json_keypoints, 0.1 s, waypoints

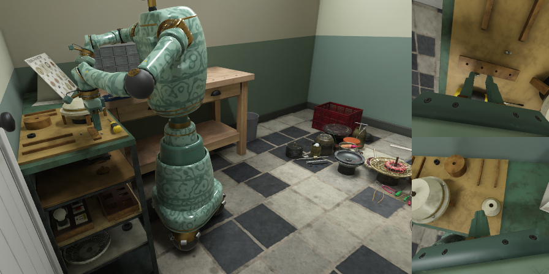R 431 -301 988, 52 24 -82, 42 -91 0, 0. L 425 171 867, 0 0 -100, 9 -100 0, 26. Base. Camera 487 1224 1237, -42 -80 -42, -87 49 -5
{"right": {"points": [368.2, -330.0, 1086.5, 426.5, -292.3, 988.2, 434.9, -310.5, 988.2]}, "left": {"points": [424.5, 171.1, 987.0, 426.8, 148.3, 867.0, 422.5, 193.8, 867.0]}, "base": [0.0, 0.0, 0.000]}

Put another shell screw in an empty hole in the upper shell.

{"right": {"points": [368.1, -328.6, 1086.9, 426.7, -291.8, 988.3, 434.9, -310.0, 988.4]}, "left": {"points": [418.0, 175.9, 984.9, 420.2, 152.8, 865.0, 415.4, 198.3, 864.9]}, "base": [0.0, -0.2, 0.000]}
